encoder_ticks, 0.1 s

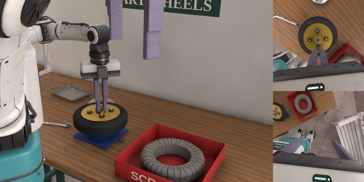R joints -2 138 47 93 148 -115 40, 280 -277 492, 0 0 -100, 0 -100 0, 128. L joints 90 50 -83 119 93 -96 149, 388 195 140, 0 0 -100, 99 -17 0, 12. Torso joints 363. Base. Camera 53 -747 620, 41 82 -39, 90 -44 1
2028,3617,2585,3108,3732,735,2504,128,3067,2619,1099,3404,3105,958,3747,12,363,0,0,2048

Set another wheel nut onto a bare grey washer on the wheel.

2028,3617,2585,3108,3732,735,2504,128,3053,2620,1091,3407,3088,970,3746,0,363,0,0,2048
